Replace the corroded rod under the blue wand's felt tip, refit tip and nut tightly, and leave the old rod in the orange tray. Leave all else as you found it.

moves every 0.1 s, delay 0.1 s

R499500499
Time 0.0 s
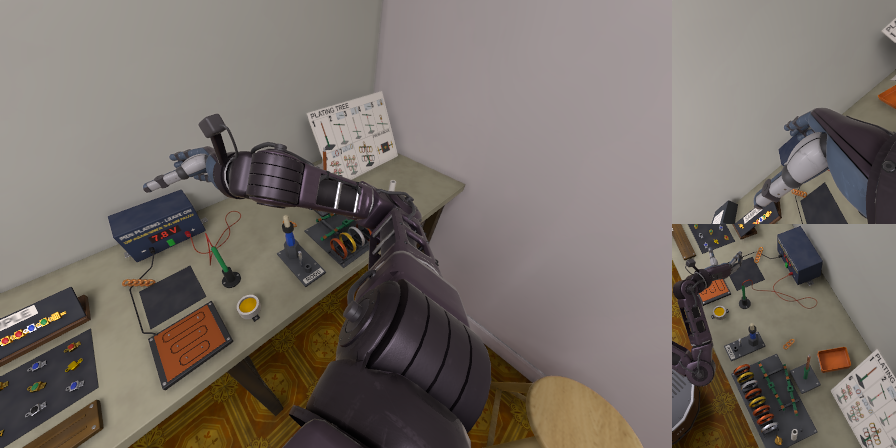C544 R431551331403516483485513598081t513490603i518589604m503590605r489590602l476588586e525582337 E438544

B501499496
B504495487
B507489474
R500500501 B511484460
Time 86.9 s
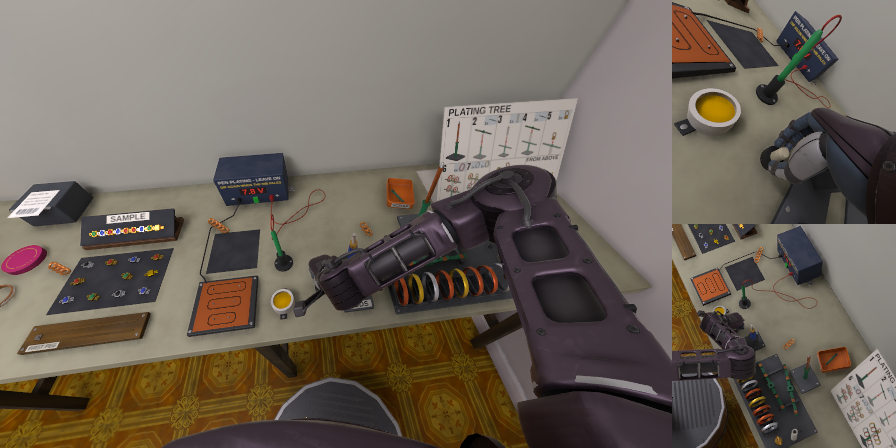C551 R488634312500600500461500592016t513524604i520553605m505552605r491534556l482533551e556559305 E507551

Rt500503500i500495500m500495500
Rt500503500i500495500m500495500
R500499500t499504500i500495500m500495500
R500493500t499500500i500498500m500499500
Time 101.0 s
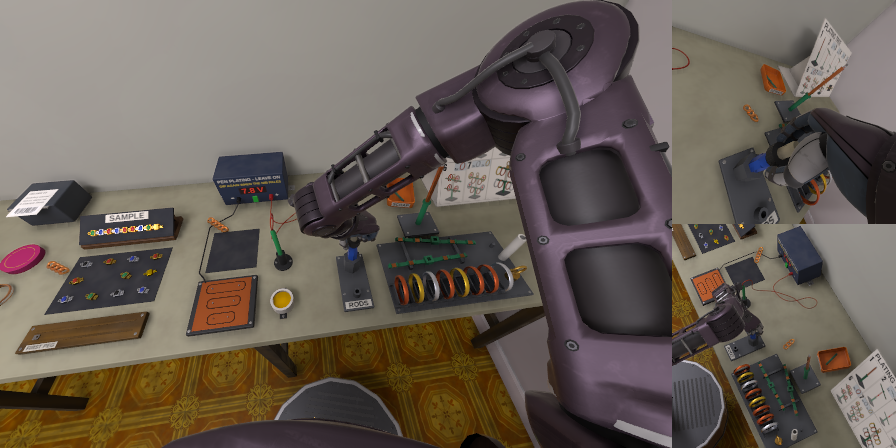C551 R507608326501600500568500573034t513516604i520562605m506563606r492534553l482533548e540520300 E507551

R499500499500439501500r500500501l500500502e568519493
R500500500500439501500e567520488
R500500500500438501500e560520483
R500500500500440500500e551518482
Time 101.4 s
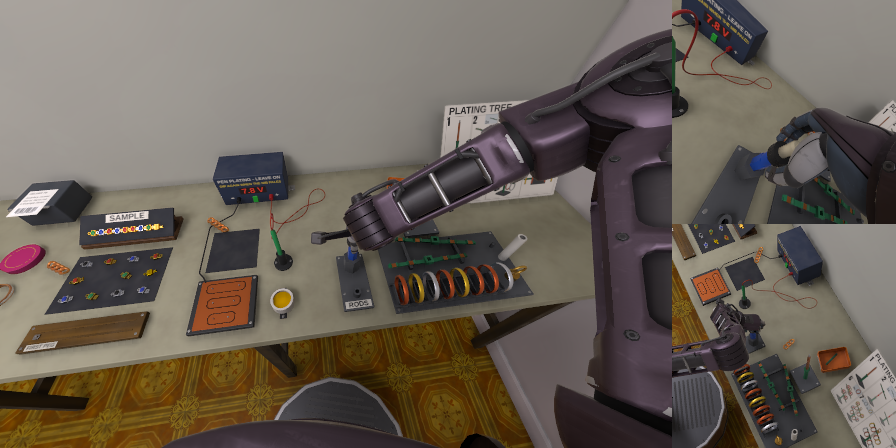C551 R506608326501600499491501600034t513516604i520562605m506563606r492534555l482533550e563524297 E507551

R500500500501447501500e535513485
R499499501501460501500t500505500i500495500m500494500e518506491
R498499501500489501500
R498499501500519500500t500505500i500495500m500494499
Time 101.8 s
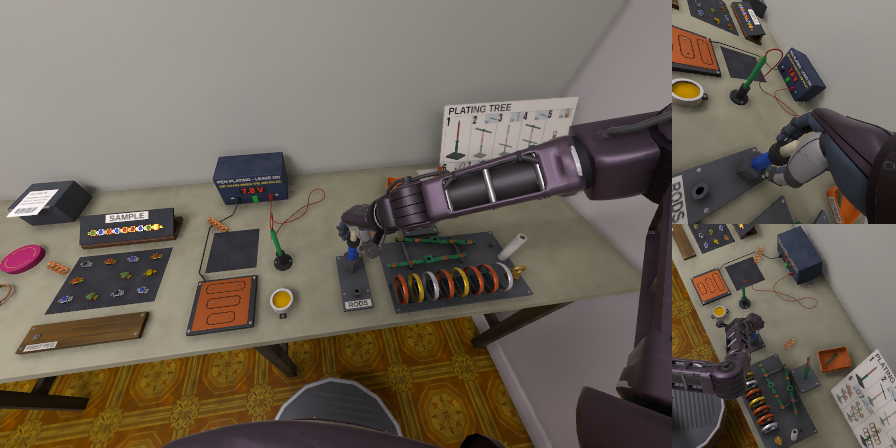C551 R507608326501600500432500573034t513516604i520562605m506562606r492534555l482533550e577529292 E507551

R499500500500544500500t499504500i500495500m500494499
R500500501501556500500t500499500i500495500m500499499e483522516
R499500500501561500500t500501500i499499500e463506522
R498500499500562500500t501507498i499498499m499496498l500500499e444481522
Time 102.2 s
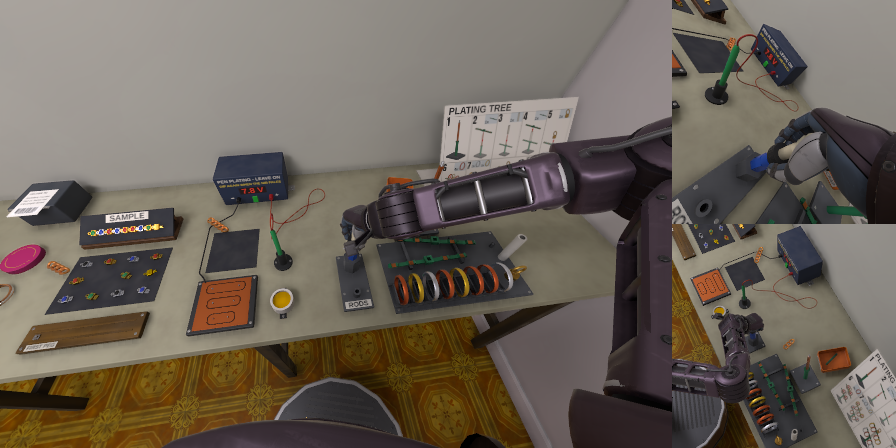C551 R507608326500600499465501594024t512520605i521556606m506557606r492534555l482533550e576537295 E507551

R498500499500562499500t501514497i499495498m499493498r500500498l501500498e429465518
R499499499500563498500t502517495i499492497m499491497e422459510
R500499499500562498500i499492498r500500497l501500498e426466502
R501499500501563499500t501515496m500491497l500500498e439480499
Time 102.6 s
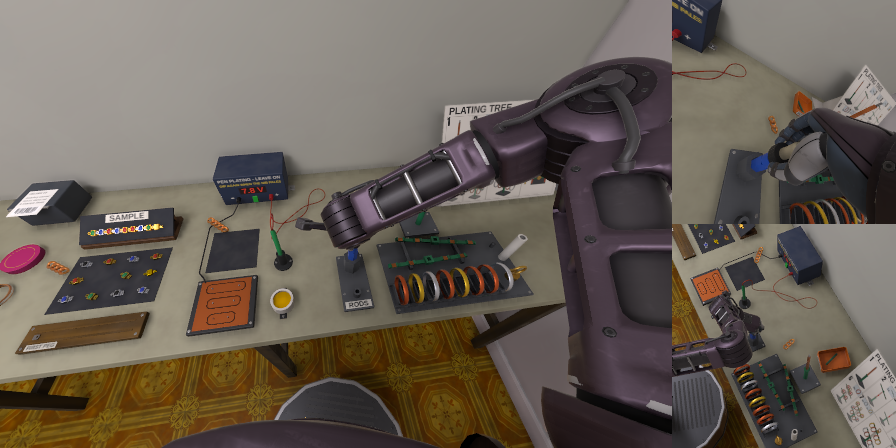C551 R507609326499600499545501589021t513522604i520555605m505557605r492534554l483533549e553527302 E507551

R500498500501563499500r500500498l500500498e449491498
R500499499500560499500r500500498l500500498e457496497
R499499499500553500500e464498496
R499499498500543500500t500515496r499500498l500501498e474499496
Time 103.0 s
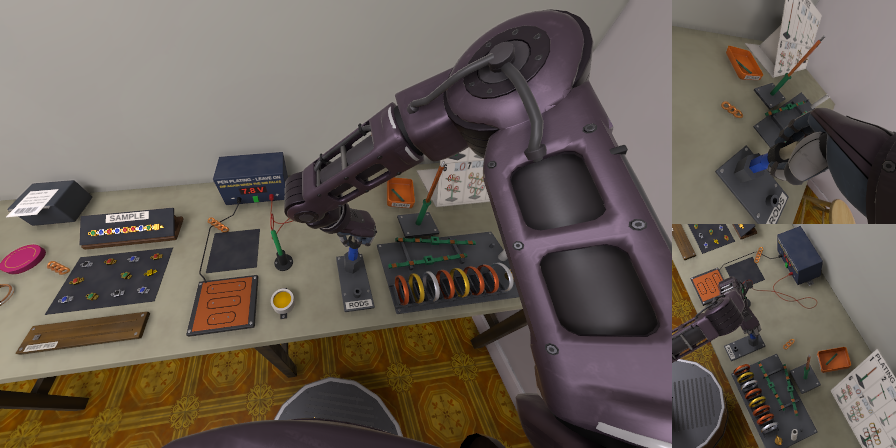C551 R507609326500600500596500526021t513522604i520555605m505557605r492533551l482533546e532522301 E507551

R499499498500525500500
Rr500501498l500501498
Rt501512496i499494498m500492497
Rt501510498i499496499m500493498l500501499
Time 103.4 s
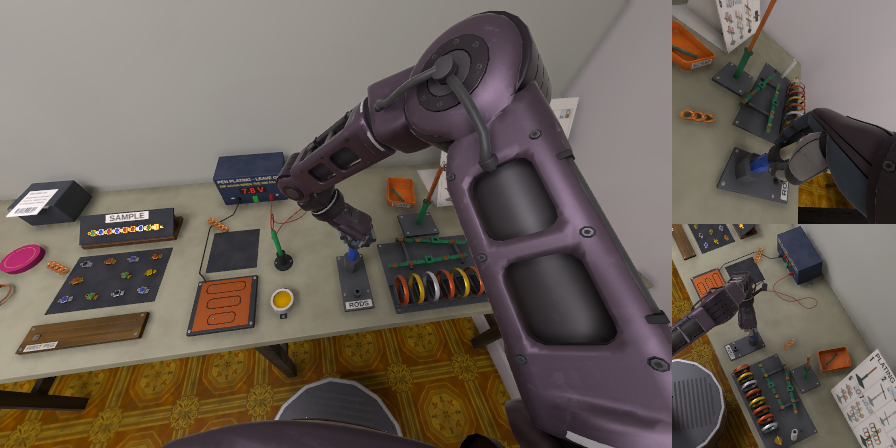C551 R507609326500600500599500486021t512522604i520554605m505557605r492534549l482534544e525522300 E507551

Rr500501499
R499499499500500500500t500505499i500498499m500497499
Rt500501500i500499500m499500500r500500501l500499500
R500499499500493500500t500498500i500502500m500502500r500499501
R500499498500478500500t500496500i500504500m500504500e510497500
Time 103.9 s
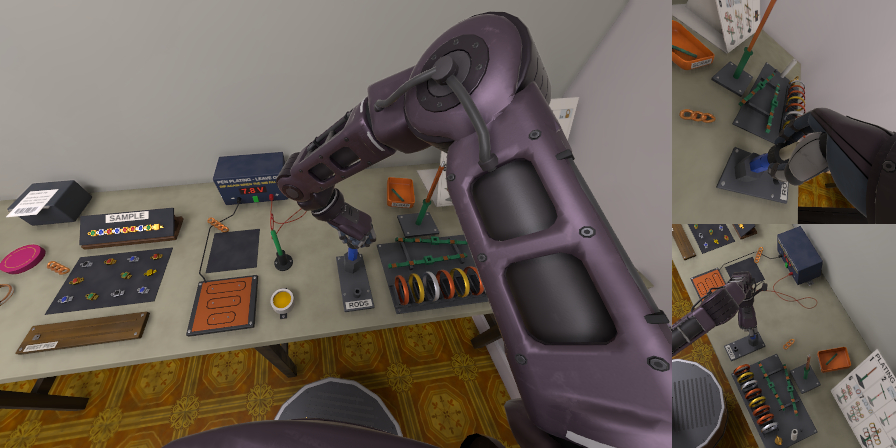C551 R507609326500600500599500487023t512521605i520556605m505558606r492535548l482534543e525522300 E507551

R500499499500462500500t500495500i500506500m500505500r500500502l500500501e522498502
R500500499500449500500i500505500r500499502l500500501e534502504
R500500500500442500500t500498500r500500504l501499504e538502503
R499500499500439500500t501500500e533491497
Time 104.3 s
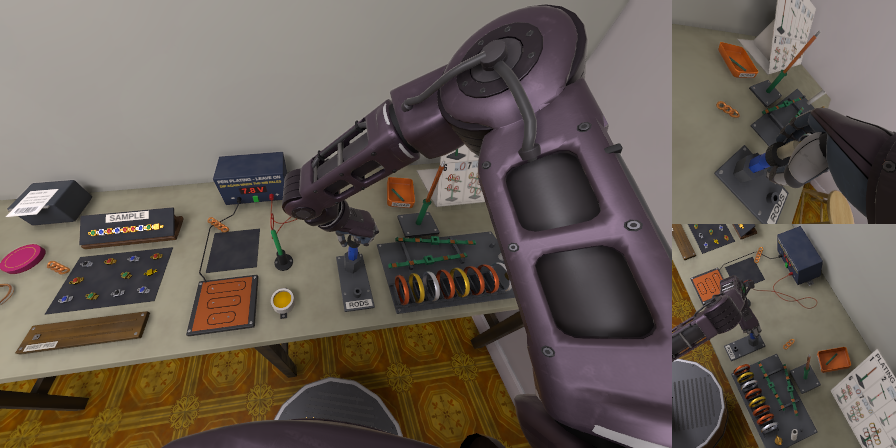C551 R507608326500600499592500540033t512516605i520561605m505563606r492533550l482534544e532521301 E507551

R499499499501439500500r499500503
R499499498500439500500r499500503e549500495
R499499499500439501500r500500502l500500501e564514495
R500500501500439501500l500500501e570522491
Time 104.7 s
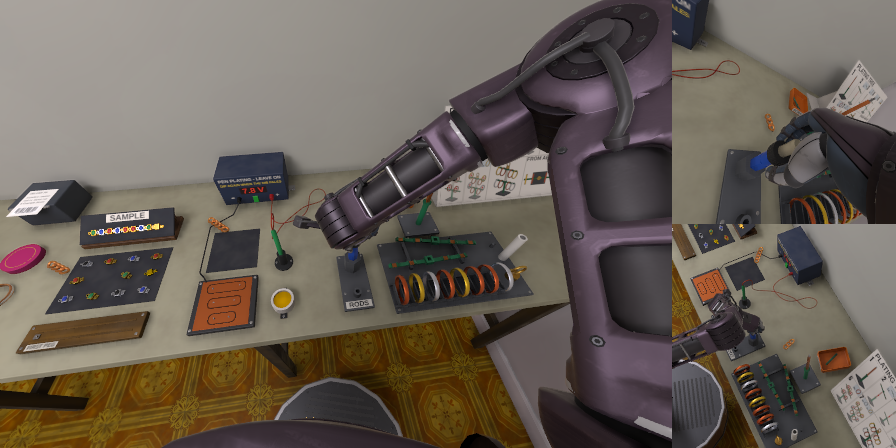C551 R507608326501600499532500595034t513516605i520562605m505563606r491533554l482533548e547519300 E507551

R500500501500439501500r500500501l500500501e566522485
R500500500500439500500l500500502e558520482
R500499500501443500500e543515483
R500500500501450501500e526505487
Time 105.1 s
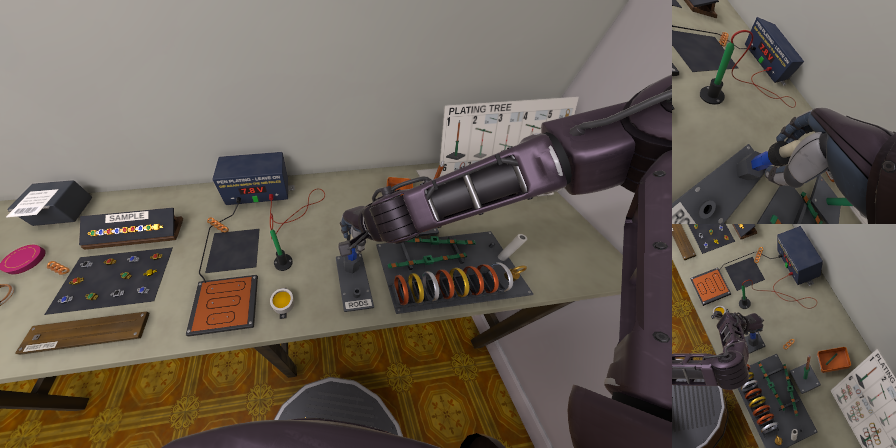C551 R506609326501600499461501592034t513516605i520562605m505563606r492534555l482533549e571527295 E507551

R499500501500473501500t500505500i500495500m500494500e513508494
R498499502500505501500
R499500500500533500500t500505500i500495500m500494499
R500499500500551500500t500504500i500495500m500494499e491523512
